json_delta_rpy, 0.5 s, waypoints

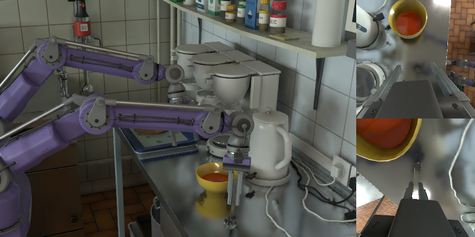R 618 -394 885, -14 -20 -97, 84 -55 0, 13. L 586 -71 953, 6 -34 -94, -99 -17 0, 80. Camera 36 -1442 1636, 33 87 -38, 94 -35 1

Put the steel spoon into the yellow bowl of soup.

{"right": {"position": {"x": -23.3, "y": 61.4, "z": 68.9}, "rotation": {"roll": 5.0, "pitch": -2.6, "yaw": 34.0}, "grip": 0.00}, "left": {"position": {"x": -0.6, "y": 0.5, "z": 0.3}}}
